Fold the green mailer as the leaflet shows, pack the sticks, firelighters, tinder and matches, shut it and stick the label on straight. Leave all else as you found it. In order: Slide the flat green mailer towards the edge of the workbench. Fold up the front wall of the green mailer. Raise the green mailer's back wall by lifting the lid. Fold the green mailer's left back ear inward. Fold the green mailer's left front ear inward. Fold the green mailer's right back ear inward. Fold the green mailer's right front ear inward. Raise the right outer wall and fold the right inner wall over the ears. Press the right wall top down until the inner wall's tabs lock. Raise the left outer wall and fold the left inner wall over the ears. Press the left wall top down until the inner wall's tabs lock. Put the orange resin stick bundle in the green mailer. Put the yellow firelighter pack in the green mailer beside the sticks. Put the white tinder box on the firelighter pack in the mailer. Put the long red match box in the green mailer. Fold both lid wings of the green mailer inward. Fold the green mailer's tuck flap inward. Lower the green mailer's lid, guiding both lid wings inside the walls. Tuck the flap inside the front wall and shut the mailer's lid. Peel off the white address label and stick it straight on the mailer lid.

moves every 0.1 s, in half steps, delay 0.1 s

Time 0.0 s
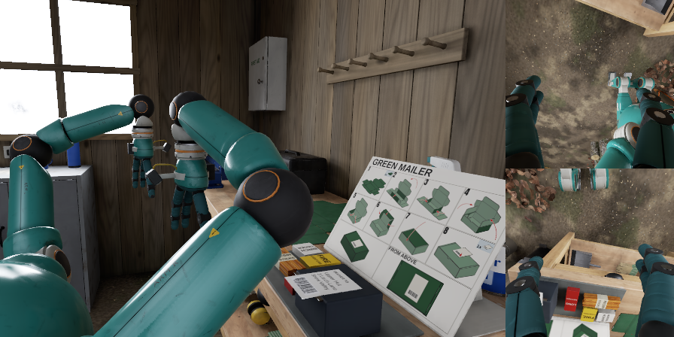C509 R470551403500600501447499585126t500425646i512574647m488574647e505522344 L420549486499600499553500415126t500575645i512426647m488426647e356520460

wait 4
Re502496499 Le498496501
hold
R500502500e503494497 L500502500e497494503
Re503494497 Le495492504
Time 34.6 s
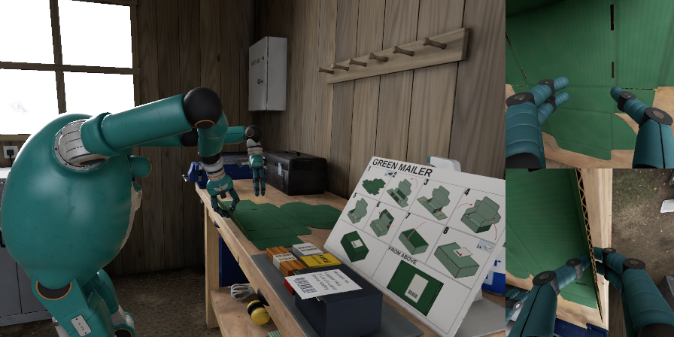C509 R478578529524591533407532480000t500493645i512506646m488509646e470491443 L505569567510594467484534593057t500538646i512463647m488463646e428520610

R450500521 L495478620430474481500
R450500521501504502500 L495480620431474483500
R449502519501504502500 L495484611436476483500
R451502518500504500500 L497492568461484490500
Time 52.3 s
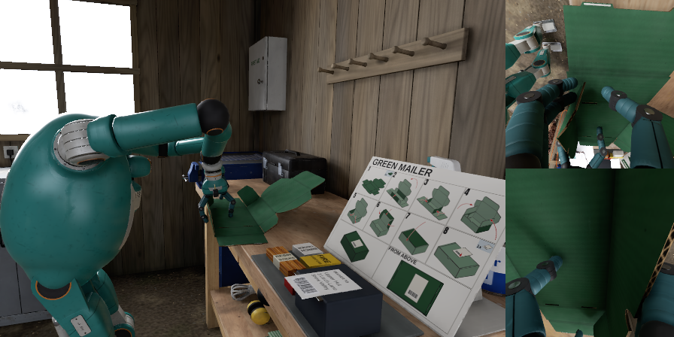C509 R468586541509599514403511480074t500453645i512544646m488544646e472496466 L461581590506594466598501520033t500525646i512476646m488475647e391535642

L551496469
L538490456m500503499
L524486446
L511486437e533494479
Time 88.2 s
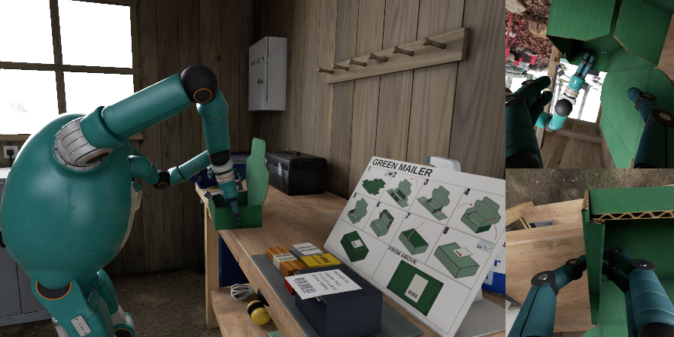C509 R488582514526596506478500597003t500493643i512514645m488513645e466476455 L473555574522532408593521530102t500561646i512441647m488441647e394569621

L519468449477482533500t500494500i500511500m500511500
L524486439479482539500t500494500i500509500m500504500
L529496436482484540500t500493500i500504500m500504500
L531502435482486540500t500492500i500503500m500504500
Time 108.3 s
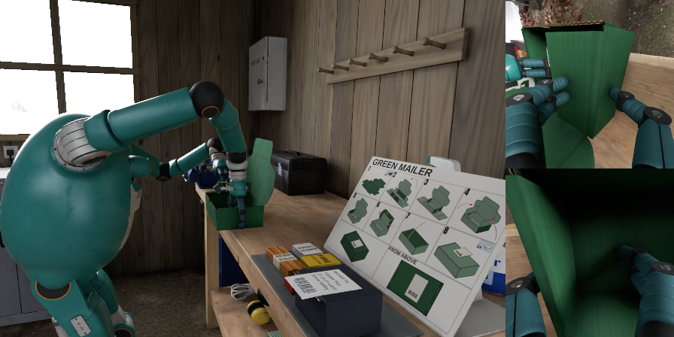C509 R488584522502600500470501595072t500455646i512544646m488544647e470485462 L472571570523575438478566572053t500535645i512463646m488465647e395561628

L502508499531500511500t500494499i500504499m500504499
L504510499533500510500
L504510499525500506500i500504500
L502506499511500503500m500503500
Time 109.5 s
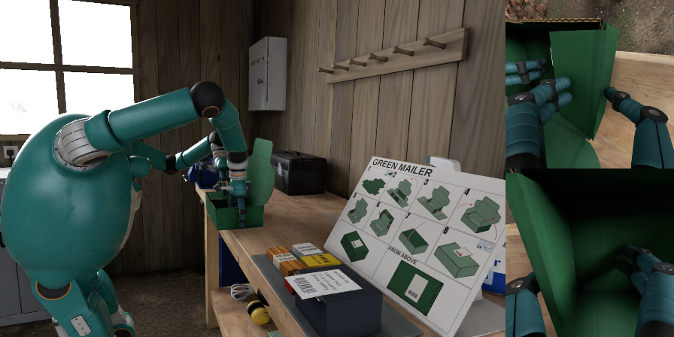C509 R488584523502600500470500595075t500455646i512549647m488545647e470485462 L472573570516590460474543586044t500528644i512466646m488468646e404552627

R500510500497500499500 L499508498512500504500
R499520498495502497500i500499500 L498514494530500509500e532470489
R499522496 L500512494528498508500e531468492
R501522496496502499500
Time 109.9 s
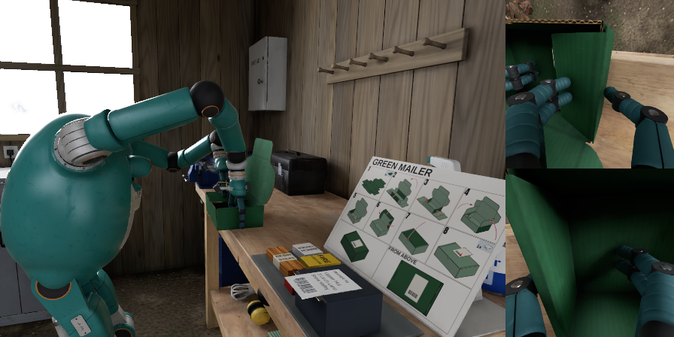C509 R488584523504600500471502596072t500455646i512544646m488544646e469485463 L471574570513595472473531591044t500528644i512466646m488468646e408549626

Rm500500501
R501520496494500500500i500501502
hold
Rm500501501
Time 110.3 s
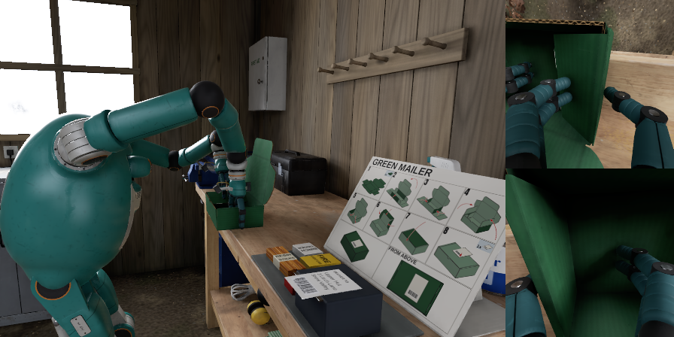C509 R488584523503600500471500596072t500455646i512544646m488544646e470485463 L471575570512596474472528592044t500528644i512466646m488468646e409547625

R503502501500500500500 L503502501
Ri500502502m500501501
hold
Lt500497500i500504500m500504500
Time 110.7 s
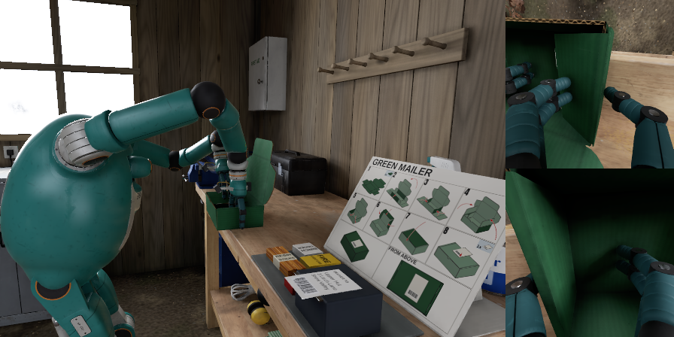C509 R488584523502600502471499596073t500455646i512544647m488545647e470486462 L471575569512596474472528592044t500528644i512466646m488468646e409547625

Rm500499500
Lt500497500
R499508498496500499500 Lt500497500i500505500m500505500
R499518498493500498500 L501502502
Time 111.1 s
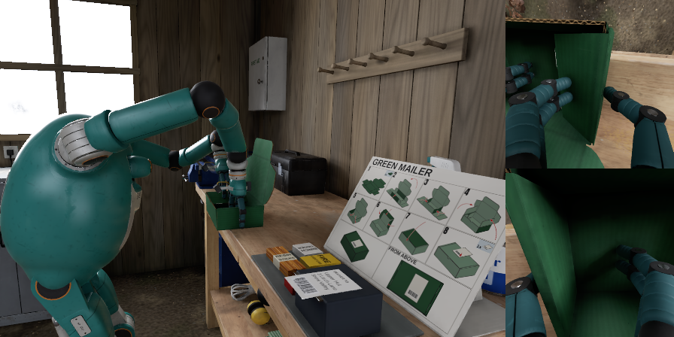C509 R488584523503600501471500596072t500455646i512544647m488544647e470485462 L471574570512596474472528592042t500527645i512467646m488468646e409547625

R499524496493502498500 L501502504
R500524494493502498500 Lt500499500i500502500m500502500
hold
Lt500501500i500501499
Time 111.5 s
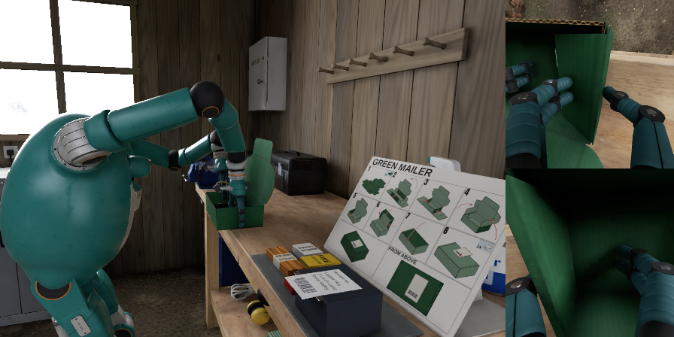C509 R488584523504600500471501596073t500454646i512544646m488544647e470485463 L471574570512596474472528592040t500526645i512468647m488469647e409547625

Li500501500m500501500
Ri500503502
L502504499507502502500t500497499i500504499m500504499
L503508497521502506500i500504499e525466492
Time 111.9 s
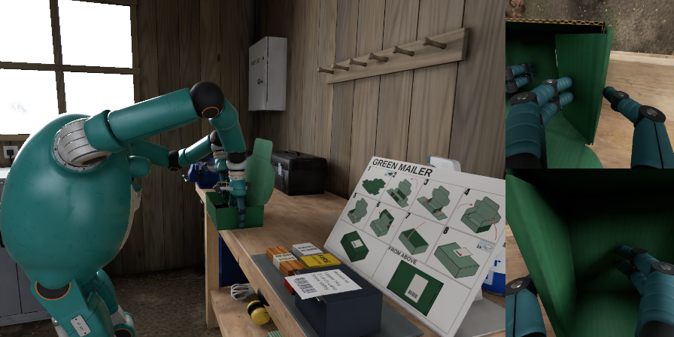C509 R488584523503600500471501596073t500454646i512544646m488544647e470486463 L471575570512596476472527592041t500527645i512468647m488469647e410547625

L503512497530500509500t500496499i500505499m500505499e536448488
L504516499530500509500t500497500e535450486
L502520499523500507500t500497500e525466487
L501518504513500502500t500497500m500503500
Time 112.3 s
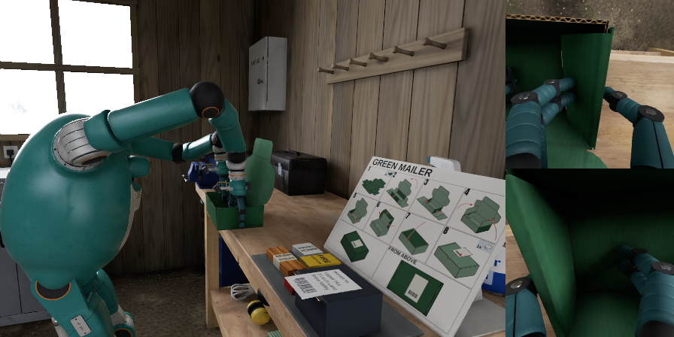C509 R488584523503600500471500596073t500454646i512544646m488545647e470486463 L471578570506600496471506596034t500523644i512472646m488473646e416537623

L500516506507500496500i500502500
Ri500503502 L498518507504500494500t500498500i500503500m500503500
L498520507504500494500t500498500i500503500m500503500
L500518506505500496500t500498500i500503500m500504500
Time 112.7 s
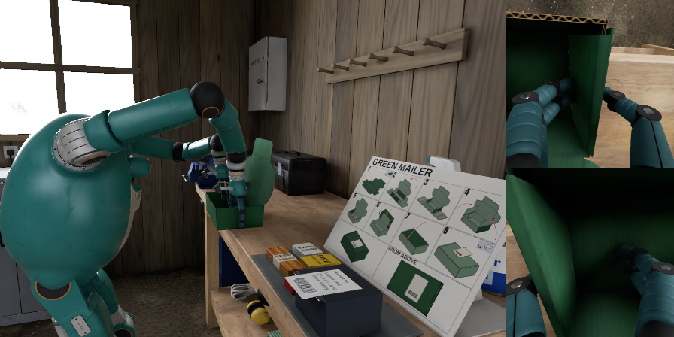C509 R488584523503600500471501596073t500454646i512544646m488545647e470486463 L471581571509600500472502596030t500521644i512473646m488474646e415538624

Rm500499500 L500516506503500497500t500498500i500503500
L502512506501500497500t500498500i500504500m500504500
Ri500504502 L501506504t500497500i500505500m500505500
Lt500496499m500506499
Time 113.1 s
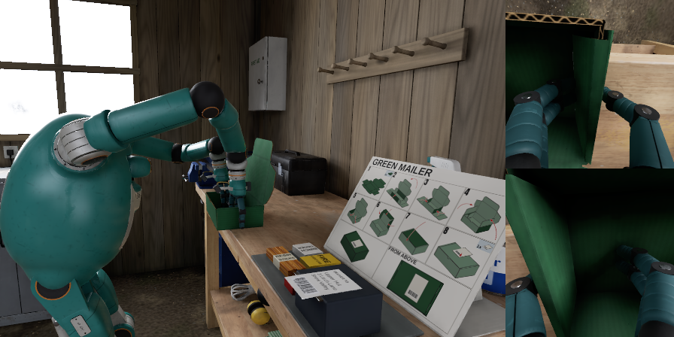C509 R488584523503600500471501596073t500455646i512544646m488545647e470485463 L471583571511599502472502596027t500519644i512474646m488475646e414539624

R503502501500500500500 L503502501500500500500t500495499i500507499m500507499
Lt500495498i500508498m500508498
Ri500502501 Lt500494498m500508499
Ri500499500 Lt500492498i500507499
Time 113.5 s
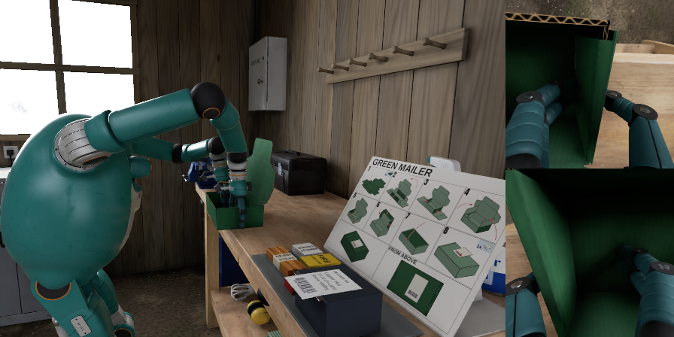C509 R488584524503600502471499596074t500455646i512547648m488544647e470486462 L471583572512599502472502596022t500517644i512477646m488478646e414539624

Lt500491497i500507499m500508499
R499506498i500498499 L500504500t500490496i500508498m500509498
R498516494494500500500i500497499 L499508503503500501500t500488495i500510497m500510497
R497524492491500499500 L499512503504500499500m500511497
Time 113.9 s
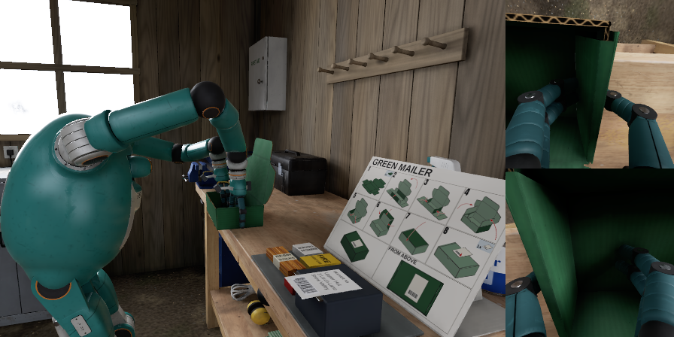C509 R488584524503600501471500596074t500455646i512548647m488544647e470485462 L471583572512599502472502596021t500517644i512478646m488478646e414539624

R497524491i500495500 L497512503506500492500t500487495i500511497m500512497
Rm500501500 L497512505506500485500
Ri500494501 L497512505506500485500t500486494i500512497m500513496
Ri500493502 L497510503505498490500
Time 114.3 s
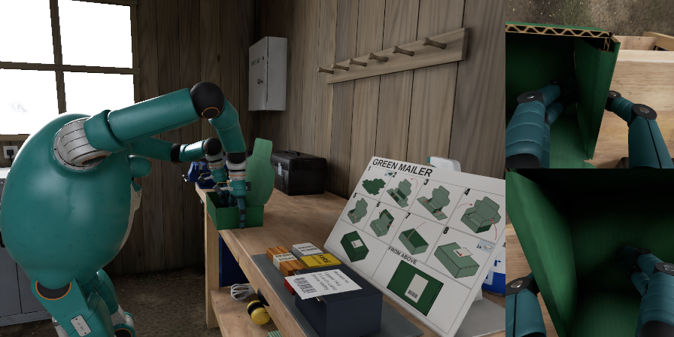C509 R488584523504600501472501596075t500455646i512548645m488545646e470486463 L471583572520598505472501596021t500516644i512478646m488478646e413539625

Ri500492502m500500501 L499510504503498495500t500485493i500514496m500515495
Ri500491502 L499510504502500499500
Ri500490502 Lt500483493i500515497m500516495
Ri500489502m500500501
Ri500489502 Lt500482492i500516496m500517494
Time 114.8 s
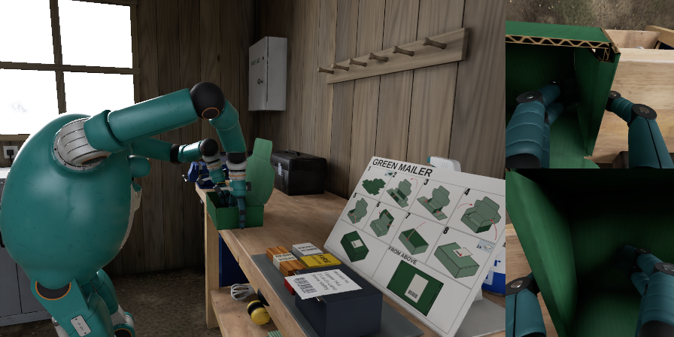C509 R488584523504600501472500596074t500455646i512548646m488544646e470486462 L471583572524597506472501596020t500516644i512478645m488479646e412540626

Ri500488502 L499506504498500501500
L499502504495500497500t500481490i500518495m500519493
Ri500487502 L500500506491498497500
L500498506489498497500t500480490i500519495m500520493
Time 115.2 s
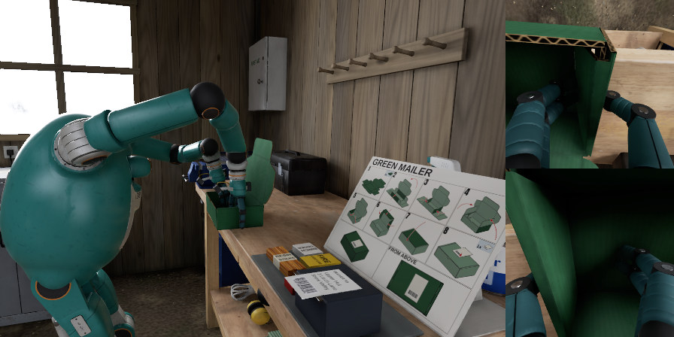C509 R488584524503600501472500596073t500455646i512547646m488543647e470486462 L470583572525597503472504596019t500515644i512478646m488479646e411540627

Ri500486502 L500498506488500496500t500480490i500518494m500520492
Ri500486501m500502500 L499496504490500495500t500479489i500517494m500519492
Ri500486501 L499496503492500496500t500479489i500516494m500519492
Ri500486501m500502500 L502494499493500498500t500480490i500514495m500517493
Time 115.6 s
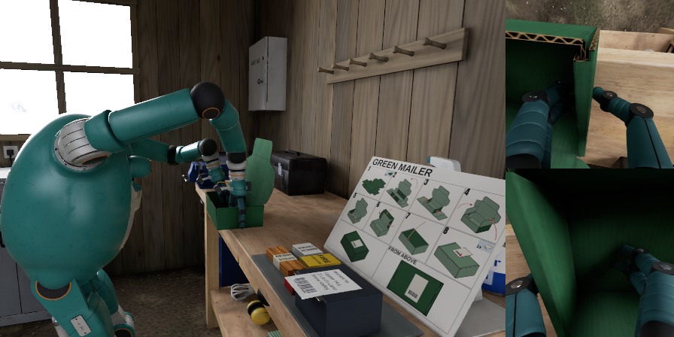C509 R488584524503600501471500596073t500455646i512546647m488544647e470486462 L470583573527596494471514595004t500508641i512487644m488487644e405542631

Lt500480489m500517493
Ri500486501 Li500514495m500518493
Lt500478487i500516494m500520491
Li500517493m500521490
Ri500485501 Lt500476486m500522490
hold
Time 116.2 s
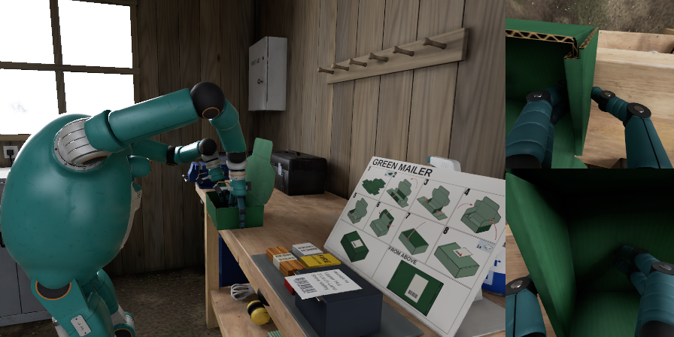C509 R488584524503600501472500596073t500454646i512545647m488544647e470486462 L470583573527596492472516595003t500508642i512488645m488487645e405542631

L502498499502500499500
L501502497509500501500
L501504497514500504500
Ri500485500 L501504497516500505500
Rm500500499 L501506497517500507500
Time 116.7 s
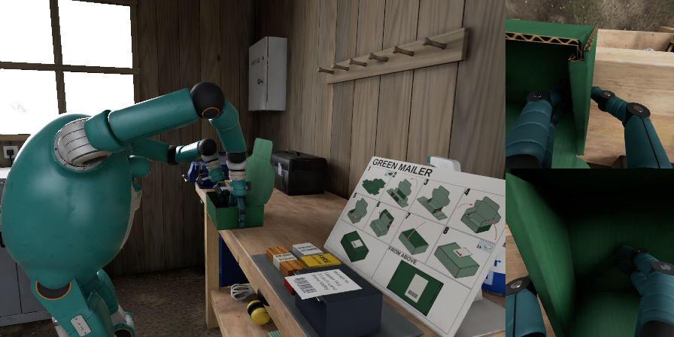C509 R488584524503600501472500596074t500454646i512545647m488545647e470486462 L470583573527596498472510595003t500508643i512488645m488487646e407541630

Rt500501499 L502506499516500505500
L500506500514500504500
hold
Rm500500501 L501506502503498503500
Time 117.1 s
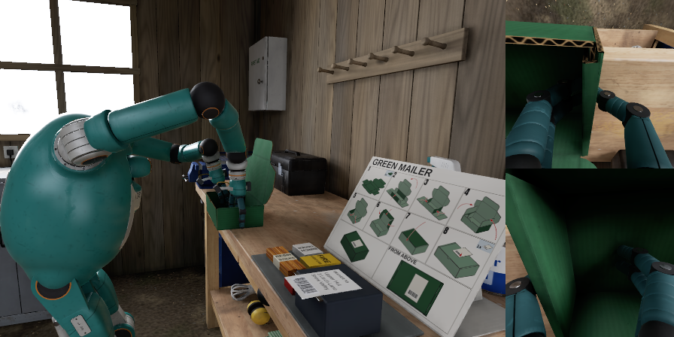C509 R488584524503600501472500596074t500454645i512545646m488545646e470486462 L470583573524597509472498596003t500508643i512488645m488488645e412539626

Ri500485501
Rt500502501
R498514488
R499480492i500484501m500499500
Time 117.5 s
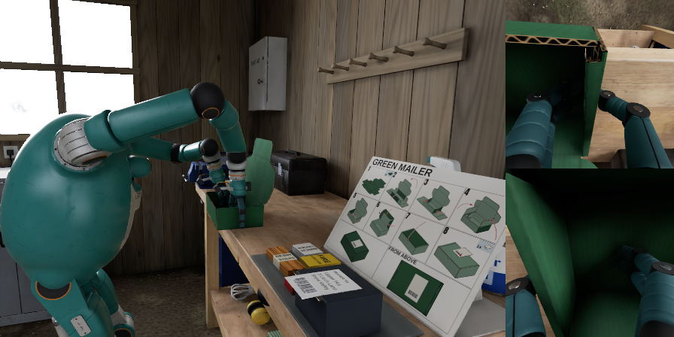C509 R488584524503600501472500596073t500454645i512545647m488545647e470486462 L470583573523597509472497596003t500508643i512488645m488488645e413539626

R499440498496500499500e486462496
R501408510504500499500i500501500e480450483
R499406515510502499500t500499500i500511500e480458473
R496410533530508501500i500513500e482468453
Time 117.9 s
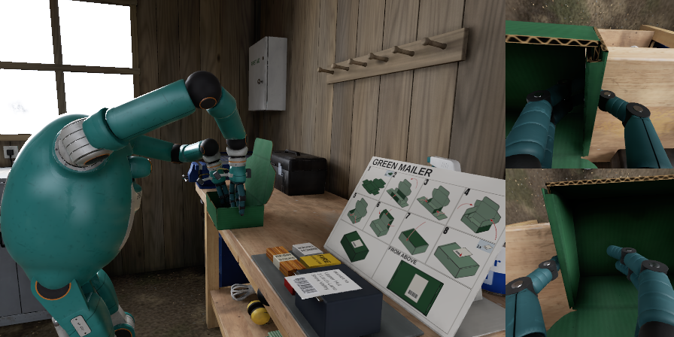C509 R488570524503600502472499596067t500455646i512533647m488544647e467479460 L470583573523597510471497596003t500508643i512488645m488488645e413539626

R492414551549512503500i500509499e486482437
R491426562561514505500e490498432
R491440575570512507500
R493466587573506510500
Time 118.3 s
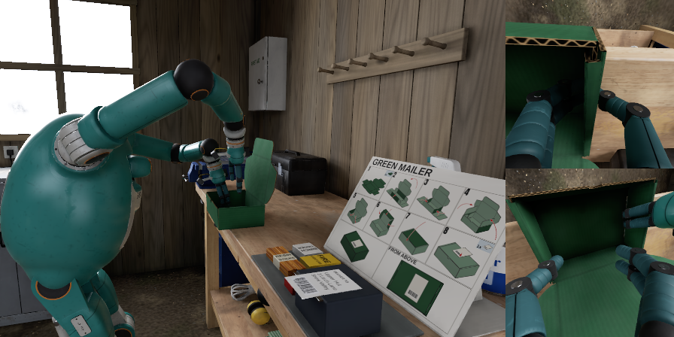C509 R485550539503589546482456588073t500454646i512544647m488544647e464476444 L470583573523597510471497596003t500508643i512488645m488488645e412539626

R495490594573502512500
R499508593570498513500
R499518587565496512500e535628499
R500522582561496512500e528652508
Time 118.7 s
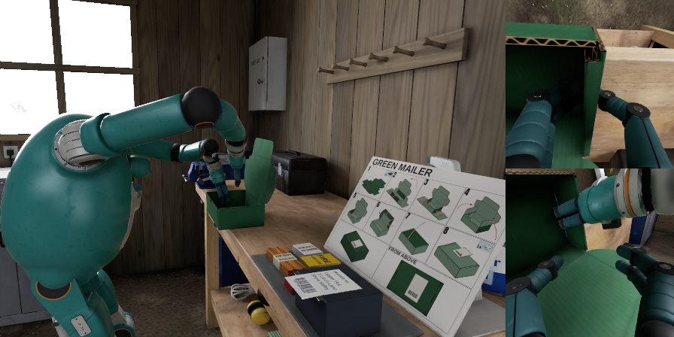C509 R484548560495555584488417554073t500454646i512544646m488544647e471498441 L470583573523597510471497596003t500508643i512488645m488488645e413539626

R499522580558496510500
R500520576554496510500
R501518548536500507500 Lt500475484m500520490
hold
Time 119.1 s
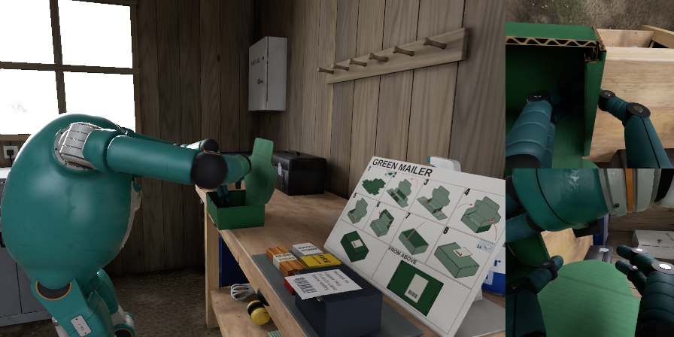C509 R484551575490523597493403523073t500454646i512544646m488544647e472528445 L470583573523597510471497596003t500508643i512488645m488488645e412539626

R501502502504500499500
hold
hold
hold
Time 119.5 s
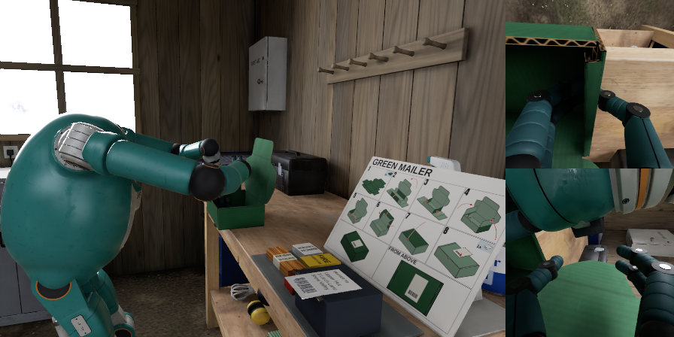C509 R484551575491520598493402519073t500454646i512544646m488544647e471536446 L470583573523597510471497596003t500508643i512488645m488488645e412539626

hold
hold
R498504501
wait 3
R498508513503498501500 Lt500477486i500514494m500518491
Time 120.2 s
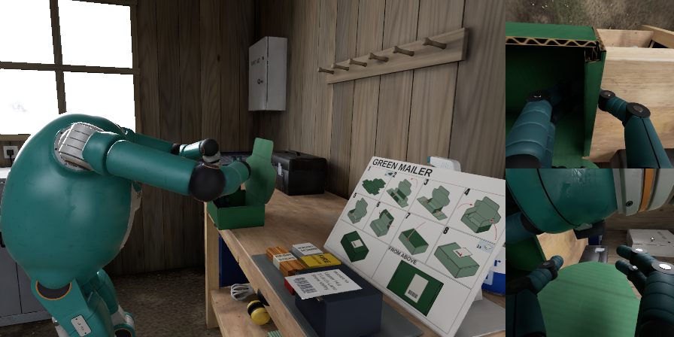C509 R484552575491520598493402519073t500454646i512544646m488544647e471536446 L470583573523597510471497596003t500508643i512488645m488488645e412539626

R497518524 Lt500482490i500510497m500514494
R498522520 Lt500486493i500507498m500511496
R501516508 Lt500488494i500505499m500509496
R501518502501500502500 Lt500490495i500504499m500508497
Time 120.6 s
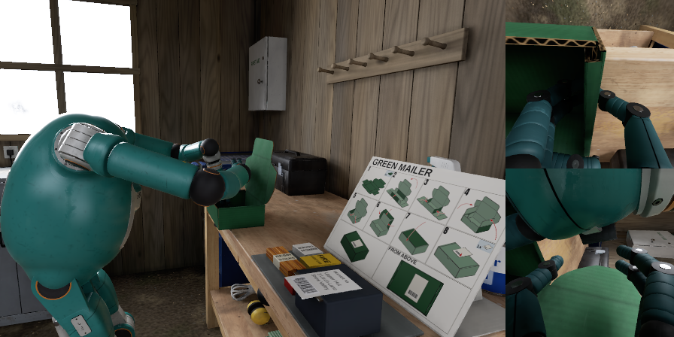C509 R484555579490519598493402518073t500454646i512544646m488544647e470541450 L470583573523597510471497596004t500509643i512487645m488488645e412539626

R500518500 Lt500491496i500503499m500507497
R500520500500500500500 Lt500492497i500502500m500506498
R501522502t500496500 Lt500493497
Rt500493500 Li500502500m500505498
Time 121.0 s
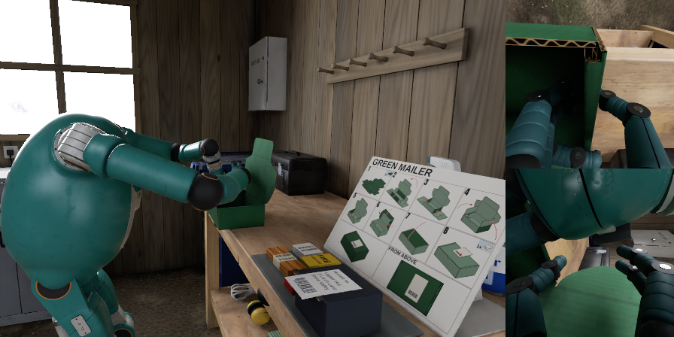C509 R484558579490518598493402518065t500462645i512544646m488544647e469543450 L470583573523597510471497596005t500509644i512486646m488487645e412539626

Rt500489500
Rt500486500 Lt500493497i500502499
Rt500484500
Rt500482500
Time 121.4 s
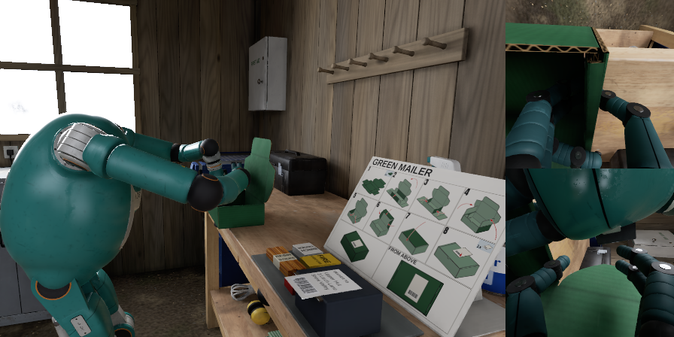C509 R484558579490518598493402518064t500463645i512544646m488544647e469543451 L470583573523597510471497596005t500509644i512486646m488487645e412539626

Rt500481500 Lt500494497m500504498
Rt500480499 Lm500504499
Rt500479499
Rt500478499
